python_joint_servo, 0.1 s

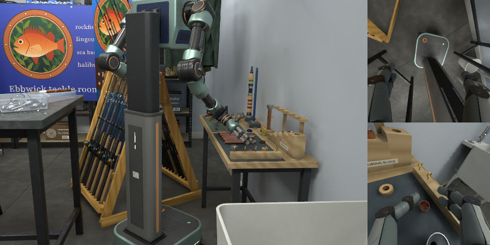R joints -38 11 90 127 73 16, 121 -507 66, -3 -86 -52, -95 -14 28, 36, tips 0 -27 145, 12 25 146, -12 26 147. L joints -46 0 126 12 -86 97, 145 191 115, -10 -20 -97, 15 -97 19, 126, tips 0 75 145, 12 -74 147, -12 -74 147. Torso joints 905. Base. Camera -1236 -1199 496, 75 62 -22, 64 -77 1
right.servo_j([-0.671, 0.197, 1.573, 2.224, 1.266, 0.271])
right.gripper.move(0.036)
right.move_thumb(0.000, -0.027, 0.145)
right.move_index(0.012, 0.025, 0.146)
right.move_middle(-0.012, 0.026, 0.147)
left.servo_j([-0.796, 0.008, 2.198, 0.210, -1.501, 1.696])
left.gripper.move(0.126)
left.move_thumb(0.000, 0.075, 0.145)
left.move_index(0.012, -0.074, 0.147)
left.move_middle(-0.012, -0.074, 0.147)
torso.move(0.905)
base.move(0.000, 0.000, 0.000)

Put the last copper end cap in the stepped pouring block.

right.servo_j([-0.646, 0.188, 1.523, 2.210, 1.247, 0.290])
right.move_index(0.012, 0.026, 0.147)
right.move_middle(-0.012, 0.027, 0.146)
